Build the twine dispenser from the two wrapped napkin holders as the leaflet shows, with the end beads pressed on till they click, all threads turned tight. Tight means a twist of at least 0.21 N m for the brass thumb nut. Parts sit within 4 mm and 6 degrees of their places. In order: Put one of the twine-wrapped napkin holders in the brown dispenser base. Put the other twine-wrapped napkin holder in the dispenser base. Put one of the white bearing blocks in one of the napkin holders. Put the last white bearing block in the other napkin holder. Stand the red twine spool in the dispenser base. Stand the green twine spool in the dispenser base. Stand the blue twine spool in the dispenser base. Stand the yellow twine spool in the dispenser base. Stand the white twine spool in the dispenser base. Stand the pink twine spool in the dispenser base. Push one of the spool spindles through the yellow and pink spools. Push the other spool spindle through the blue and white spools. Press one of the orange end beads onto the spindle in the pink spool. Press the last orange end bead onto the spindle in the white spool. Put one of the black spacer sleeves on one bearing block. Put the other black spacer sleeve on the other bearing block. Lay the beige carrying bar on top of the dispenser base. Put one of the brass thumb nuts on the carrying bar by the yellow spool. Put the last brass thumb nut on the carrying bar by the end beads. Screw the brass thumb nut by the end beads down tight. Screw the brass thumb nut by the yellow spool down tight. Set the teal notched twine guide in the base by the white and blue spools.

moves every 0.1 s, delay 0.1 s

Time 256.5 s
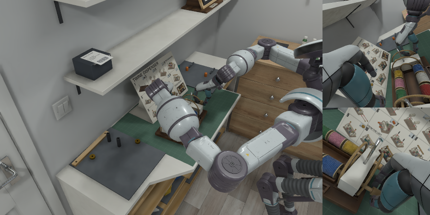C539 R559742566498600496411500545018t521539653i530577654m506577655e669687637 L506704519505597524482525405035t521480653i521404655m509446593e553681389

hold
hold
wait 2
Rt500502500i500498500
Rt501500500i500499500m500499500
Rt500499500i500501500m500501500
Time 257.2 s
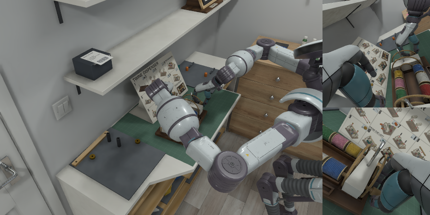C539 R558742565498600496411500545018t521538653i530578655m506577655e666686636 L506704519505597524482525405035t521480653i521404655m509446593e553681389

hold
Rt500499500i500502500m500502500
Rt500499500i500502500m500502500
Rt500497500i500503500m500504500
hold
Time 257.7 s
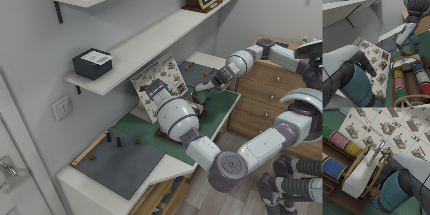C539 R558742565498600496411500545022t522537653i530580655m506579655e667686636 L506704519505597524482525405035t521480653i521404655m509446593e553681389

hold
hold
R503500506
R509500518m500500499
R515500526
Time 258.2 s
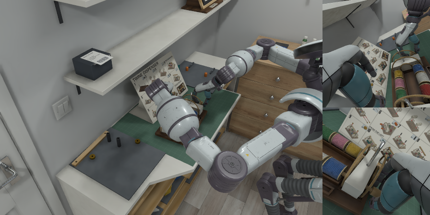C539 R559742565498600496411500545028t521534653i530582655m506582655e667686636 L505704519505597524482525405035t521480653i521404655m509446593e553681389

R518500527e528499514
R519501518e525498512
R520501506e518498508
R516501495
R507500490
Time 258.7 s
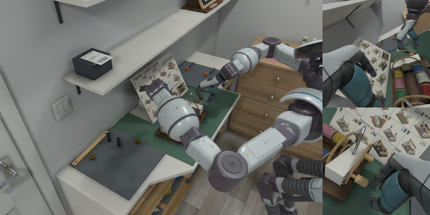C539 R567742575498600496411500545027t521534653i530582655m506582654e679687642 L506704519505597524482525405035t521480653i521404655m509446593e554681389

R498500488
R494501487
R493500488
R493500488
R495500490
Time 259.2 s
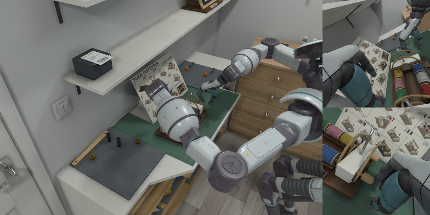C539 R567743569498600496411500545027t521534653i530582655m506582654e676687641 L505704519505597524482525405035t521480653i521404655m509446593e553681389

R497500494
hold
hold
hold
R503488505e505490503 L507501522499498503500t500496500i500504500
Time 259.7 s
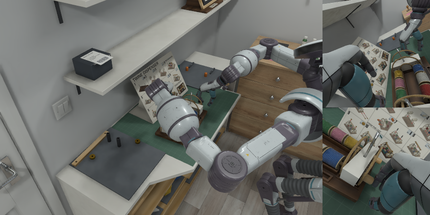C539 R566742567498600496411500545027t521534653i530582655m506582654e673687639 L506704519505597524482525405035t521480653i521404655m509446593e553681389

R508477511e513483507 L514502545497496505500t501495500i501505500
R519471520e527482513 L520502560497495507500i501506500
R530476527500499501500e540487517 L519501561497494507500t500496500i501506500
R539479531501499502500e550490519 L519502559497494508500t500496500
R543481532502499502500e557491519 L520502559497495508500t500496500i500503500e478499542
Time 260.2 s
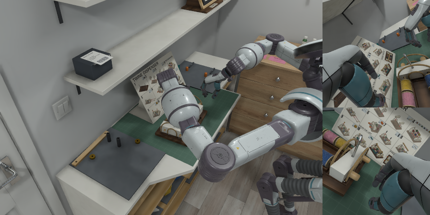C539 R575732575497600497410499544027t521534653i530582655m506582654e682681644 L512705541495598520488519403025t522475653i522412655m509446593e546682400

R544483533501499502500e561493516 L520503559498495508500t500501500i500501500e479497545
R544482533501499502500e563492513 L519503560498494507500t500497499i500505499m500500499e480497548
R544483533501499501500e564494510 L519505560498494508500t500499500i500501500m500500501e480499553
R544482533501499501500e565494507 L519506560497494509500i500501500m500500501e483498556
R544482534501500502500e568494503 L519507559497493510500t500496500i500503500m500500499e485497560
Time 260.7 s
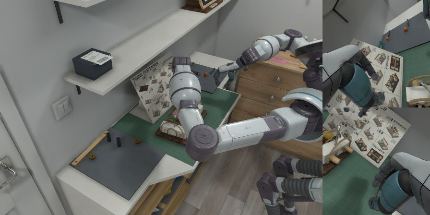C539 R597723591493600499410494543027t521534653i530582655m506582654e713678651 L521707570481597514495513401020t522472653i523415655m509446593e536682423

R544482534502500502500 L519507559497492510500t500499500i500499500m500499500e488494563
R544483533501499502500 L520508558497492510500
R543482533501499502500 L519509558496492511500m500500501
R544483533501499501500 L519511559496492511500
R544482533501499501500 L519511560496492511500e502496572
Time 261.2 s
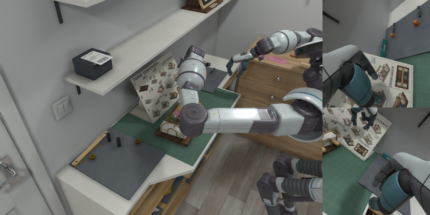C539 R618714608488599502410489541027t521534653i530582655m506582654e748676650 L529711598464593503506506400020t522470653i523414655m509445593e530680455

R544482533501499502500e566499480 L519512559497493511500e507494572
R544482533502500502500e565499476 L519513558496493511500e512495575
R544482533502500502500e561500473 L518514558497493510500e517496575
R544482533501499502500 L518515559497493509500
R544483534501499502500 L517516558498494508500
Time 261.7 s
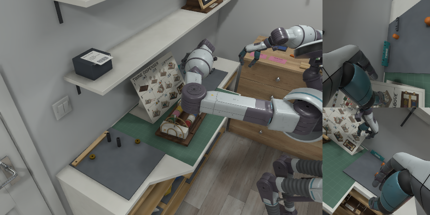C539 R640705624485599505410484540027t521534653i530582655m506582654e780676640 L537717626450586492518502402020t522471653i523414655m509446593e534678491

R543483534501499502500 L517517557498495508500
R543483533501500502500 L516518557498496507500e531502563
R544482533501500502500 L516519557498496507500e536502564
R544482533501499502500 L516519557498495507500e541504563
R544482534501499502500 L517520556498495507500e545508559
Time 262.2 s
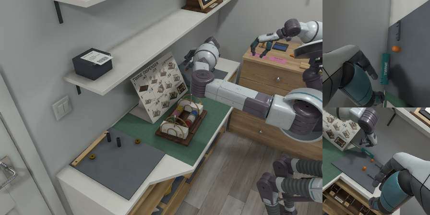C539 R662696641481598506410480538027t521534653i530582655m506582654e805679624 L544725654442579483527499404020t522471653i523414655m509446593e549679524

R544482534502499502500 L516520557498496507500e551509559
R543482533502500502500 L515521556498496507500e557511557
R541483531501500502500 L515519554499497507500
R539485530501499502500 L514517551499497507500e568520552
R528490521 L510512536500498505500e552518535
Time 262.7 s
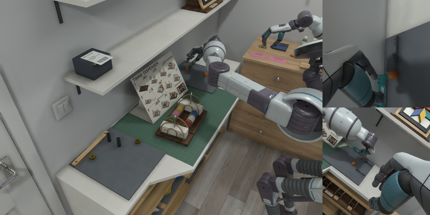C539 R683687657477597508410476537027t521534653i530582655m506582654e819680610 L551734681435572475535499406020t522471653i523414655m509446593e576684554

R513495510 L506508517e526512516
hold
hold
hold
hold
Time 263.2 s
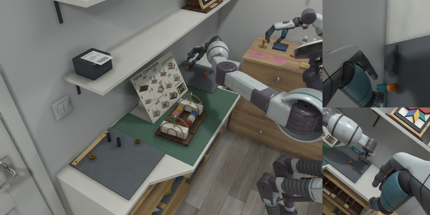C539 R688685661476597509410475536027t521534653i530582655m506582654e821681606 L553736688434570474536500407020t522471653i523414655m509446593e589688563

hold
R501500501 L502500500
R501500500 L502500500
hold
hold
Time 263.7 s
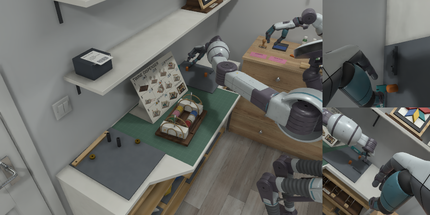C539 R689685662476597509410475536027t521534653i530582655m506582654e822681606 L554736688433570475536500407020t522471653i523414655m509446593e589689563

R500501501
hold
L499502500
L494514497
L488527494499500500500
L485531494
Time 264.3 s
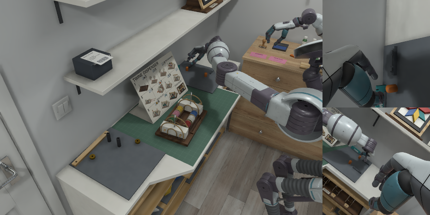C539 R689685662476597509410475536027t521534653i530582655m506582654e822681606 L554738688433570475536500407020t522471653i523414655m509446593e589689563

L488523496
L494512498
L499504499
hold
Lt500499500i500501500
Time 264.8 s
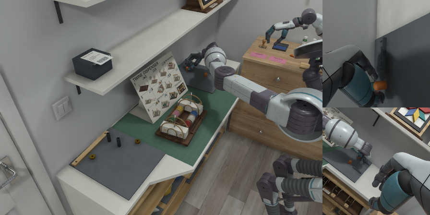C539 R689685662476597509410475536027t521534653i530582655m506582654e822681606 L549747686433570474536500407020t522471653i523414655m509446593e588695561

Lt500495500i500504500
Lt500492500i501508500
Lt500490500i501510500
Lt500499500i500501500
Lt500496499i500504499m500500498
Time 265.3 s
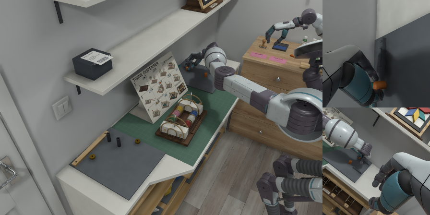C539 R689685662476597509410475536027t521534653i530582655m506582654e822681606 L549747686433570474536500407009t522463653i524422655m509446593e587695561

Lt500492497i501508497m500501496
Lt501488497i502512497
Lm500500496
Lt501490498m500500496
Lm500500496
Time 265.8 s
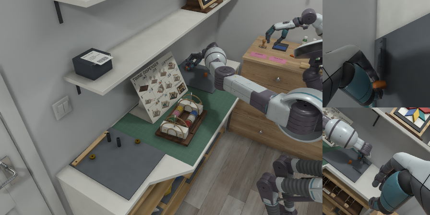C539 R689685662476597509410475536027t521534653i530582655m506582654e822681606 L549747686433570474536500407005t521461652i524424654m509446589e588695561

Lm500500496
hold
Lm500500496
hold
L499500500m500499497
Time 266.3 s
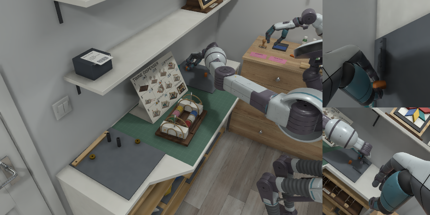C539 R689685662476597509410475536027t521534653i530582655m506582654e822681606 L549747686433570474536500407005t521461653i524424654m509446583e588695561

L498500499
hold
L499500499t502490497m500499499
hold
hold
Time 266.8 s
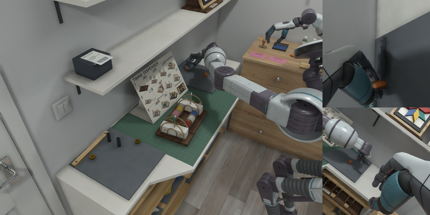C539 R689685662476597509410475536027t521534653i530582655m506582654e822681606 L548747686433570474536500407006t521461653i524424654m509445580e587695561

hold
R481507490499501500500 L500489498
R463514479498501499500 L501479494501500499500e487487494
R451518473497501499500 L503475480505498495500e466485479
R452517473497501499500 L504480462508495491500
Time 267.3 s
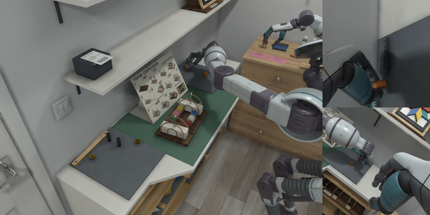C539 R682688658477597508410476537027t521534653i530582655m506582654e819680610 L549743685434570475536500407006t522461653i524424654m509444579e585693560

R452518473497500499500 L507482449510494488500
R452518473498500498500 L509482443511493486500
R453518473498501498500 L510483442511493485500e449504444
R452518474497501499500e461496531 L509484441511493485500e455505444
R452518473497501499500e459495530 L509484441511493486500e461507445
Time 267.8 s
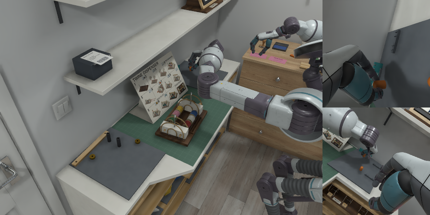C539 R659697645480598503410480539027t521534653i530582655m506582654e803679625 L554735662450585484544509411006t522461653i524424654m509444579e558692536

R452517474497500499500e455495530 L509484441511492486500e467510446
R452518473497500499500e451498529 L510484441511492485500e471512445
R452518473498501499500e449498528 L510484441511493485500e474512444
R452519473498501499500e446499526 L509485441511493486500e477513442
R452518473498501499500e444500523 L509486441510493486500e481513443
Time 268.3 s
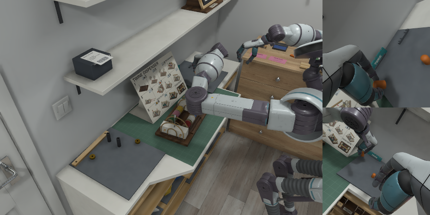C539 R634706631482598498410484541027t521534653i530582655m506582654e780677640 L560727633473596499557515419006t522461653i524424654m509444579e541697508

R452518474497500499500e442502521 L509485442511493485500e484512441
R453518473497500499500e441503518 L509485442511494485500e487511440
R453518474497501499500e440504515 L506486443511494485500e490510438
R452518473498501499500e439504512 L502486445511494486500e493508436
R452519473498501499500e438505509 L495487448511493486500e496506433
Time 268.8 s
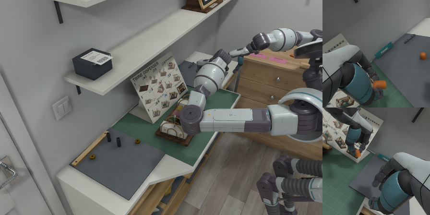C539 R611715618484599493410489543027t521534653i530582655m506582654e751678650 L565720605496598517568515429006t522461653i524424654m509444579e533703478

R452519473498501499500e439506505 L489487451511494486500e500503432
R452518474497501499500e440507502 L482486455509495488500e502499433
R452518474497500499500e440508499 L477486458506496491500e504493436
R453518474497501499500e441509496 L470487463504497493500e506489441
R453518474498501499500e442510493 L464487467504498495500
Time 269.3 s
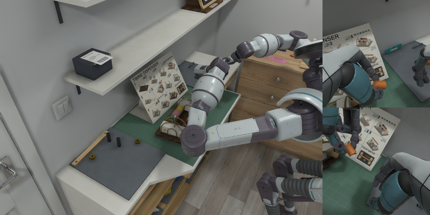C539 R586725605487599488411494544027t521534653i530582655m506582654e720681652 L560713582513593534578512438006t522461653i524424654m509444579e533704445

R452518473498501499500e442510490 L457487470504499495500
R452518473498500499500e445510488 L452486472504499496500
R452518473497501499500e448510486 L448487474503498496500
R453519474497501500500e449512483 L447487476503498496500
R456518475498501500500e453511482 L446487476504498496500
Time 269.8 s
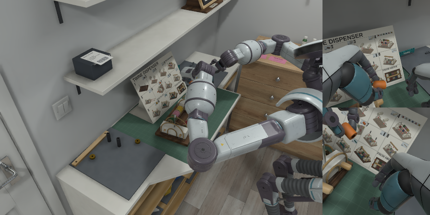C539 R563734591490598484411499546027t521534653i530582655m506582654e692685647 L539706568519590540580509441006t522461653i524424654m509444579e538697420

R462518476498500500500e460510483 L446487476504498496500
R473516479e469510485 L446487475504498496500
R485514483 L447488476504498496500
R494509490 L447487476504497497500
L447487476503497497500
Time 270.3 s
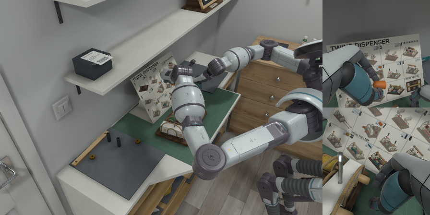C539 R546742579491598481411501546027t521534653i530582655m506582654e673690639 L512700556525585546583506444006t522461653i524424654m509444579e542693408

L447487476503498497500
L448489477504498496500
L452493476504498496500
L458496475504498497500
L465501473503498497500e504495491
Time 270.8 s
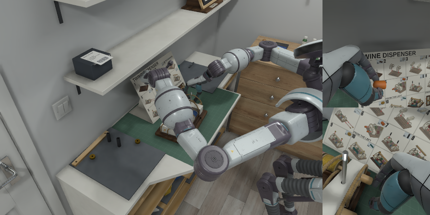C539 R545743579490598481411500546027t521534653i530582655m506582654e672691639 L486694545528581552585504447006t522461653i524424654m509444579e543692406

L472505472503497497500
L481511471503498497500
L489517471502498498500
L496523469502499498500
L503527468
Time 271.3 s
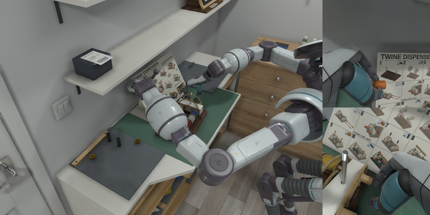C539 R545743579490598481411500546027t521534653i530582655m506582654e673692639 L473698531531576557587502450006t522461653i524424654m509444579e547690399

L511533467501499498500
L518537466501499498500
L522541465502499498500
L523542465
L524543465502499498500
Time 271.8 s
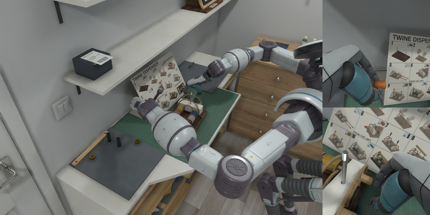C539 R546743579490598481411500546027t521534653i530582655m506582654e673692639 L479715514532574559587501452006t522461653i524424654m509444579e559679382

L524543466
L523543465501499498500
L523542467501500498500
L520537478501500498500
L516531492501500498500
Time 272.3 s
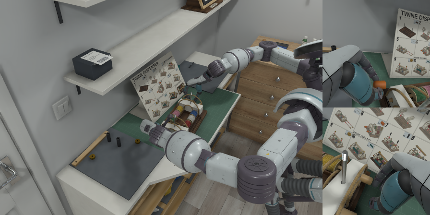C539 R546743579490598481411500546027t521534653i530582655m506582654e673692639 L491736497532572562588500453006t522461653i524424654m509444579e572667370

L509519500
L504508501
hold
hold
L500500500
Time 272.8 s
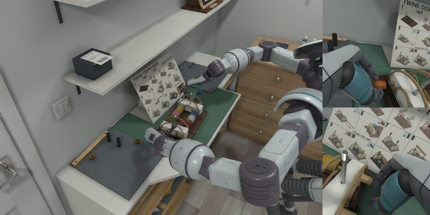C539 R545743579490598481411500546027t521534653i530582655m506582654e672691639 L496744495534570562588499453006t522461653i524424654m509444579e573667369

hold
hold
R499500499 L499500501
R499499499
hold
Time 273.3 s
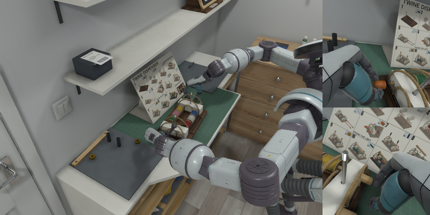C539 R545743579490598481411500546027t521534653i530582655m506582654e672691639 L496744495534571562588499453006t522461653i524424654m509444579e573668369

hold
hold
L501500501
L502500502501499500500
L502500504501498499500
L502500504502498499500
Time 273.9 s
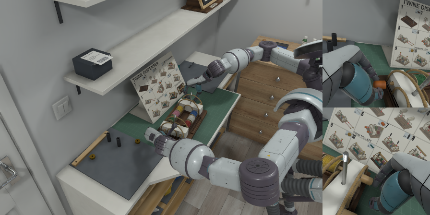C539 R545743578490598481411500546027t521534653i530582655m506582654e672691639 L496744495533570563589499454006t522461653i524424654m509444579e573668369

L503500505
L503500504501499500500
L502499505
L502500505
L503501505
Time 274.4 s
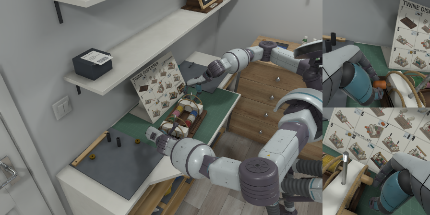C539 R545743578490598481411500546027t521534653i530582655m506582654e672691639 L497744498532569565590499456006t522461653i524424654m509444579e573667369

L503500505
L502499505
L502499505
L503501505
L503501505
